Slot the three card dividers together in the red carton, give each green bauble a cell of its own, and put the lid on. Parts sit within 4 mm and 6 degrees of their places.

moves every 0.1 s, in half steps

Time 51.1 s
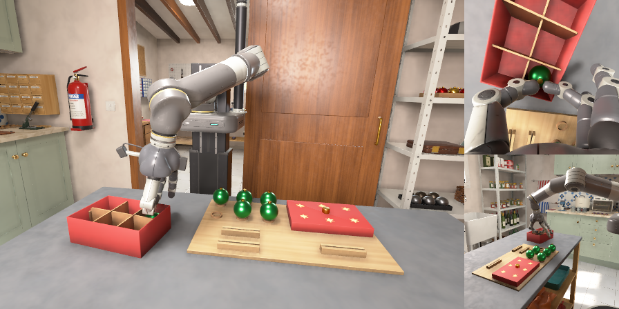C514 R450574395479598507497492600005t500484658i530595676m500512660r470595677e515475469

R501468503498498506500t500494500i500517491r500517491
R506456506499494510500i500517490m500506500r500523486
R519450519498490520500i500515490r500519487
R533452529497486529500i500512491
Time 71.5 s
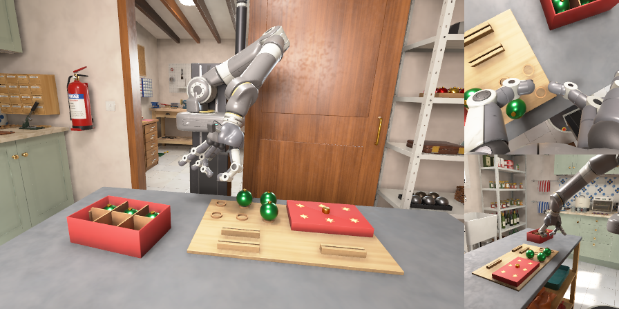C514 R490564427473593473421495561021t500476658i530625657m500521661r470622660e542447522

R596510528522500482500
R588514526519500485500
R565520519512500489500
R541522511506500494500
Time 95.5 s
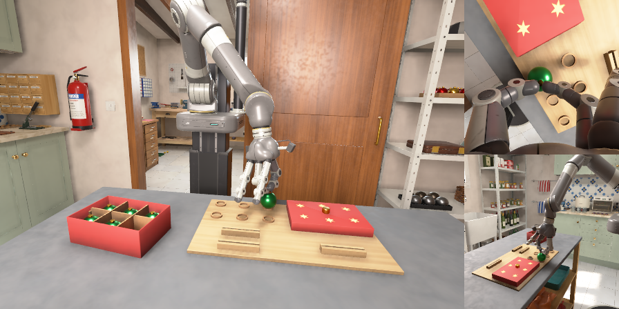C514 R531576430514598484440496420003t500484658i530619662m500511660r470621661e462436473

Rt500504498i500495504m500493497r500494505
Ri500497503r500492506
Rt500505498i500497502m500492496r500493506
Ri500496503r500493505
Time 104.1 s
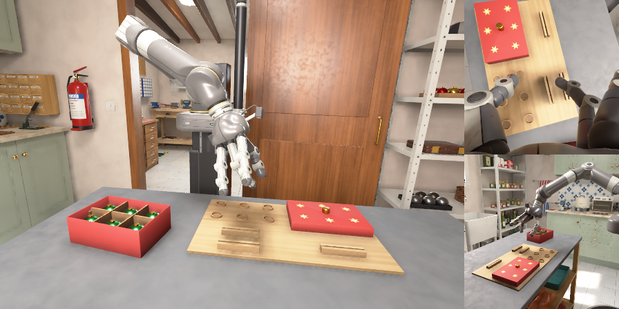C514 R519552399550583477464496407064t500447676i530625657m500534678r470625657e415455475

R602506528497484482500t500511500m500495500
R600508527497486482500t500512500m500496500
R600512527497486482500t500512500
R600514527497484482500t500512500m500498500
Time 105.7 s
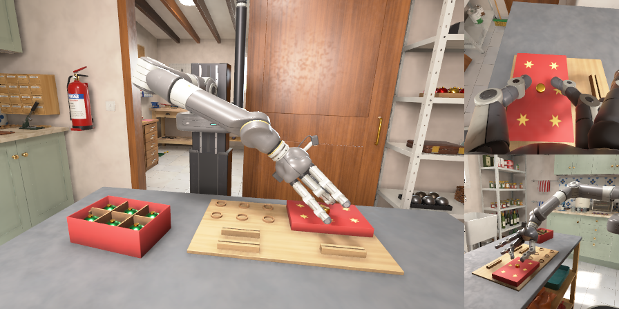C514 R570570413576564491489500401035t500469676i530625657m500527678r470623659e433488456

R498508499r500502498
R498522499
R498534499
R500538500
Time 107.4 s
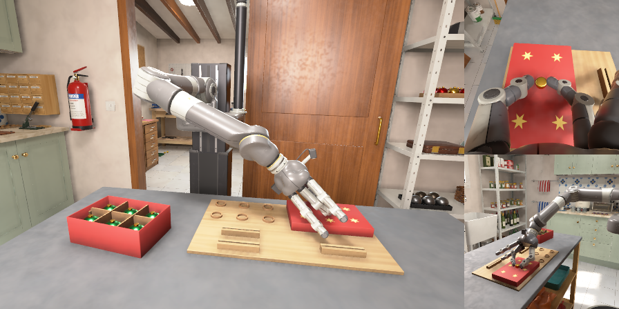C514 R569579413576564491489500401021t500474676i530625657m500519679r470625657e434496455

Rt500505500
Rt500506500
Rt500506499
Rt500506499
Rt500502499m500497499
Rt500505498i500497503m500490496r500497502
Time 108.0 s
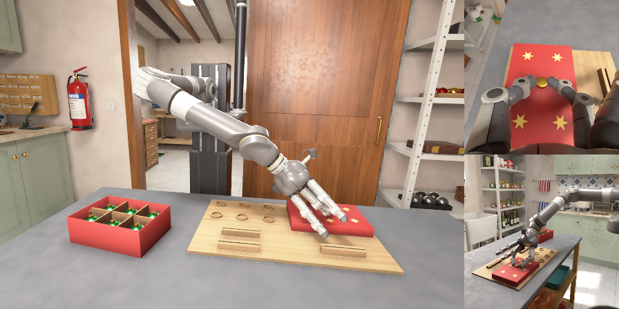C514 R569579413576564491489500401018t500479676i530625657m500520679r470625657e434496455

Rt500509496i500493506m500483493r500493506
Rt500512495i500493506m500480492r500493506
Ri500492506r500492506
Rt500511496i500492506r500492506
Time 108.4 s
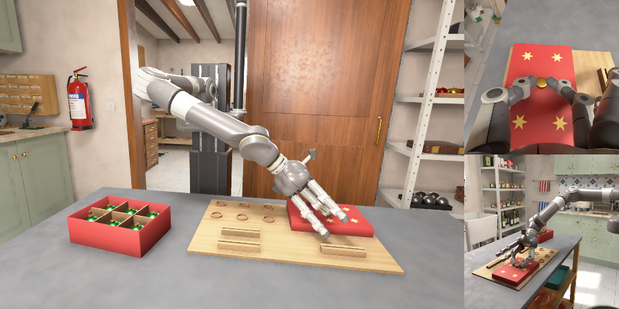C514 R569579413576564491489500401015t500479675i530618663m500518678r470617663e434496455

Ri500492506r500492506
Ri500492505r500492505
Ri500492505r500492505
Ri500492505r500492505
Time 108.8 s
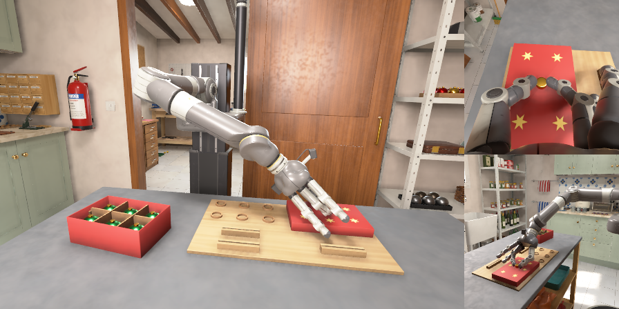C514 R569579413576564491489500401015t500479675i530607670m500518678r470606670e434496455

R498494499i500492505r500492505
R498480499i500493504r500492504
R494454498500502500500t500509497m500484494r500494503
R484428497t500506498i500497501m500490496r500496502e480450510
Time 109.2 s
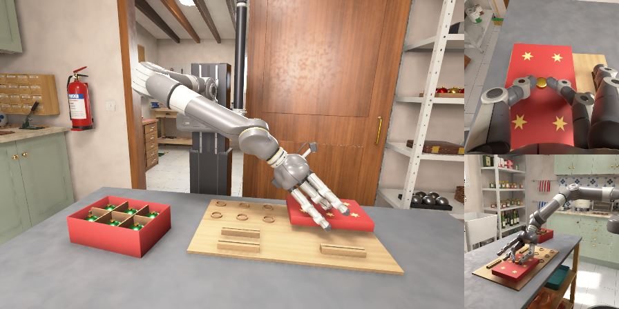C514 R568572412576564491488500401015t500479675i530599675m500518678r470598675e433492456

R461418496t500505499m500492498r500497501e460450519
R438422491500502500500i500498500m500491497
R420434487t500507498i500497501m500489496
R409448488500502500500t500508497m500486495
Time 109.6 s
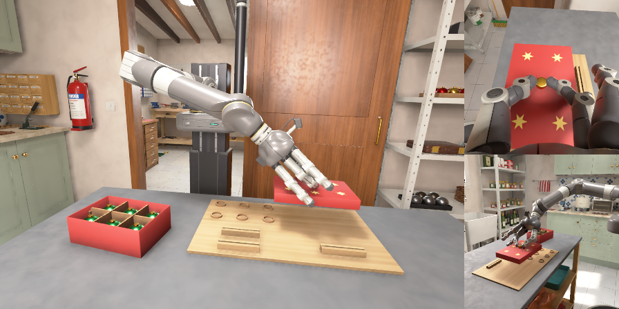C514 R554557410576564489486500401016t500479676i530596675m500518678r470595676e421483462

R402460486t500509496m500485494
R396470484502502501500t500510496m500483493e422508549
R393480485503502499500t500511496m500482493e425514552
R394484483501502498500r500499500
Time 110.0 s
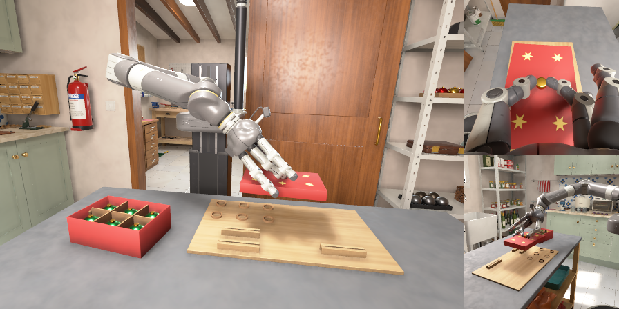C514 R531550407576564487483500401015t500479676i530595676m500518678r470595676e404483472

R394488483500502500500
R392494485502502501500
R392496485502502501500
R392500483500502500500e453522550
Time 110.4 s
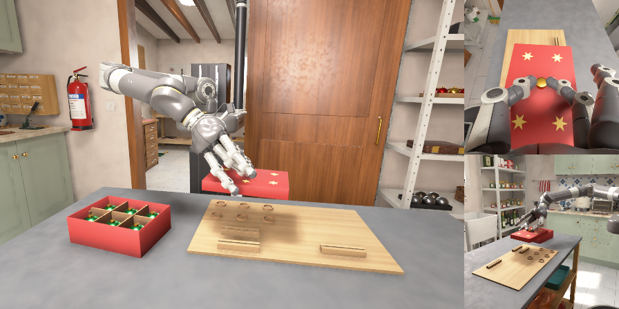C514 R507549403575564485481500402015t500479676i530595676m500518678r470594676e391489484

R392500483500502500500e460518546
R392502483500504500500e462528547
R392502483e465548545
R393502485502502501500e470544541
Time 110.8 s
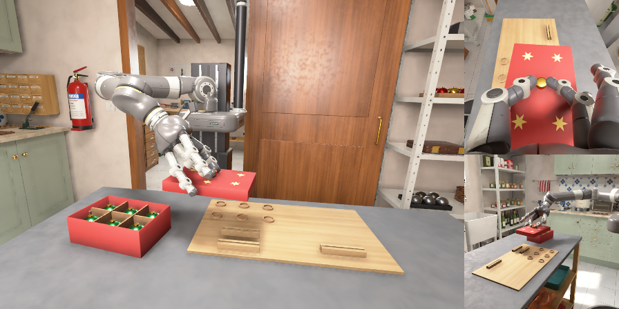C514 R487549400575564483479499402015t500479676i530595676m500518678r470594676e382495495

R392504483502502501500
R394504483500502500500e481538534
R394506483500504500500e484538531
R393510485e490540524
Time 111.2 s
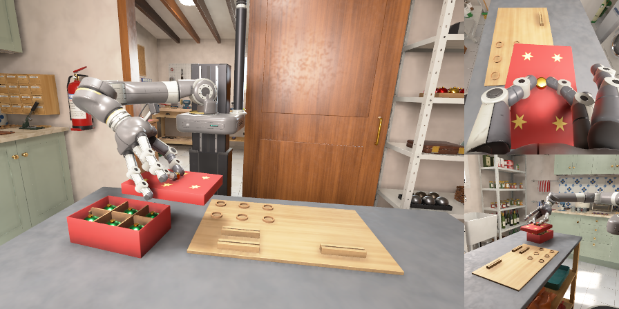C514 R460550396575564481476500403015t500479676i530595676m500518678r470594676e377504502

R394510483502502501500e497542516
R394518483502504501500e499534510
R399526483e505542506
R404532485500502500500e507538498
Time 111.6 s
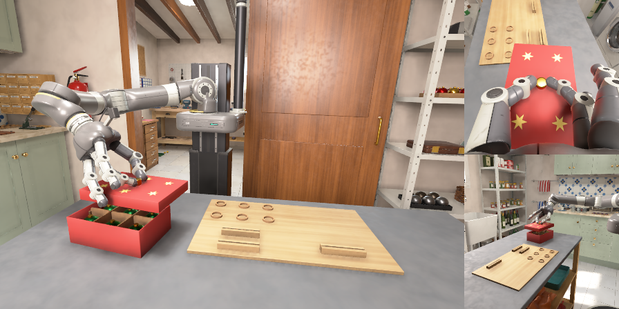C514 R437554393574564480474500403015t500479676i530595676m500518678r470594676e377513505

R428540490e507528498
R458540493e508524496
R482530496e507522498
R494514498e504514501
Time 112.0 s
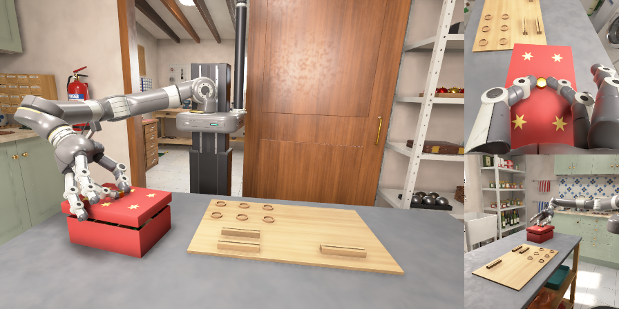C514 R429561392575564480474500403015t500479676i530595676m500518678r470594676e379519504

hold
R502500501499502502500
R502500501
hold
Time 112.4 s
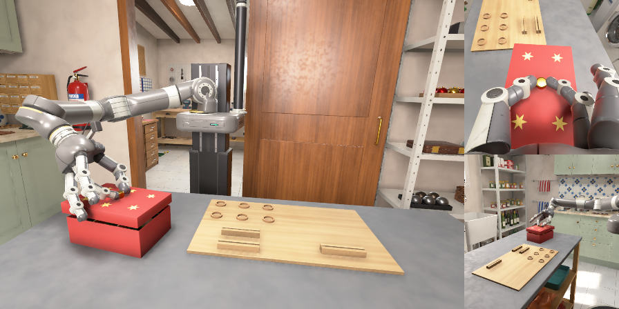C514 R428561392574564479473500404015t500479676i530595676m500518678r470594676e379519505

R500502500
R503506499501498498500
R504512499
R503518499
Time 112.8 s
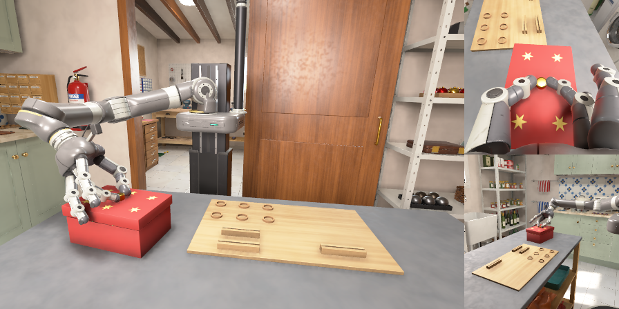C514 R429563391574564480474500403015t500479676i530595676m500518678r470594676e379520504

R502522501
R500522500
R500520500
R500516500
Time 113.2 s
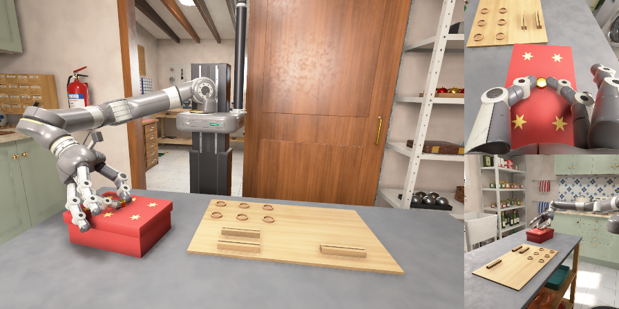C514 R429568391575564480474500403015t500479676i530595676m500518678r470594676e380523504

R500510500
R500504500
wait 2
Rt500509497m500486495
R500498500t500503499m500495499
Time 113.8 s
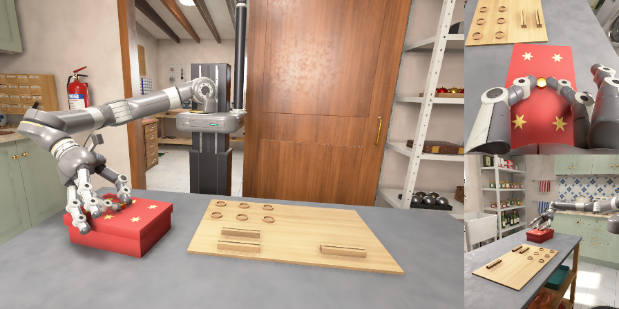C514 R429569391574564480474500403015t500479676i530595676m500518678r470594676e380523504

Rt500499500m500501500
R500496500t500498500m500502500
R500494500t500497500m500503500
R500488500t500496500m500504500
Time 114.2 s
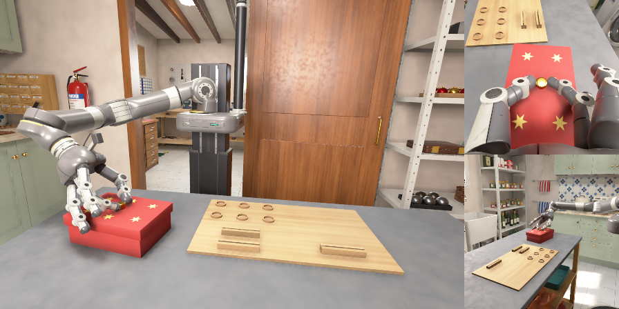C514 R429569391574564480474500403019t500478676i530595676m500520678r470594676e380523504

R500476500t500488500i500514493m500512500r500514493
R499460502t500481500i500517491m500519500r500517491
R500438506t500482500i500517490m500518500r500521488
R503420511t500487500i500515489r500515490
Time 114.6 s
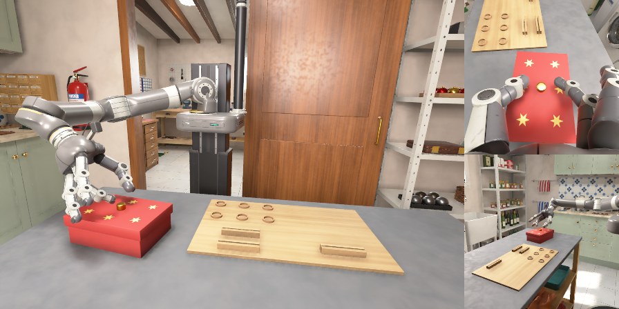C514 R429562392574564480474500404046t500465676i530608669m500534679r470607670e378518505

R507416530i500513490r500512491
R510422547i500510492r500509493
R514434567
R517450581
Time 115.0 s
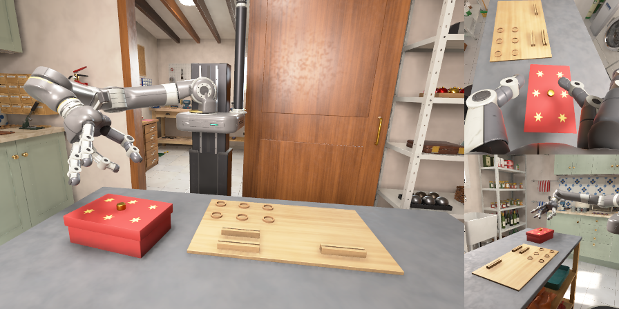C514 R431543402574564479473500404063t500456676i530623658m500542679r470624658e373510514

R518464583i500501499r500501499
R517472579i500501499
R512480561
R508486540e494504534
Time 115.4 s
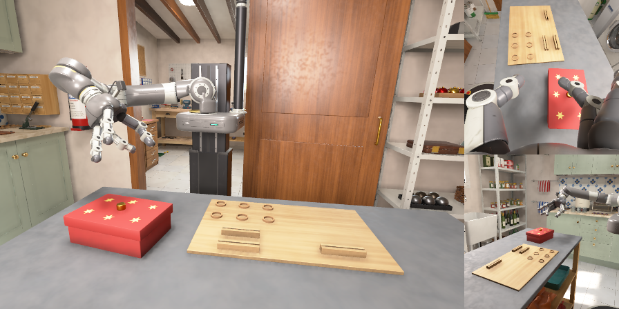C514 R434536417574564479473499404063t500456676i530624657m500542679r470624657e368507529

R506494521
hold
hold
hold
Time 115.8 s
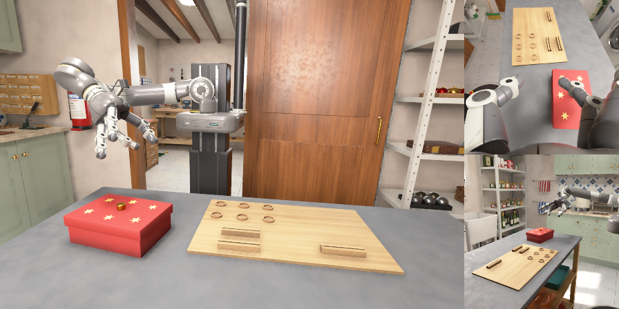C514 R435535421574564480474500404063t500456676i530624657m500542679r470625657e368508531

hold
hold
hold
hold
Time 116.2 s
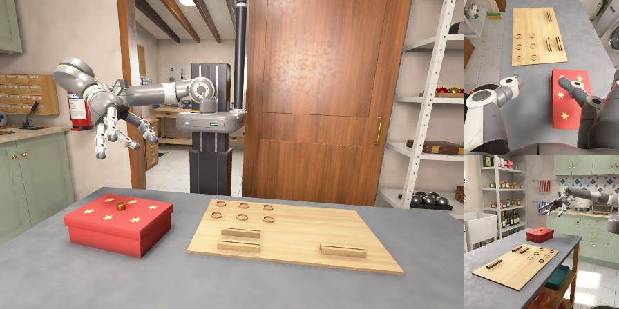C514 R435535421574564480474500403063t500456676i530624657m500542679r470625657e368508531

hold
hold
hold
hold
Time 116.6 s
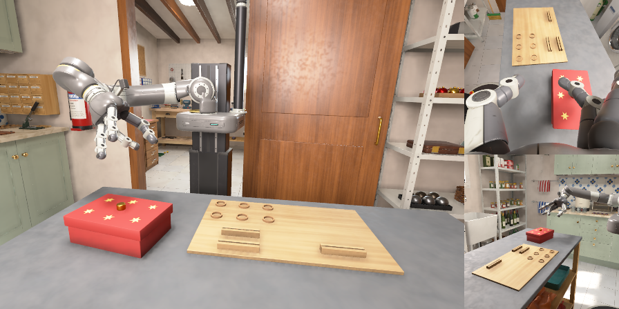C514 R435535421574564480474500403063t500456676i530624657m500542679r470625657e368508531

done
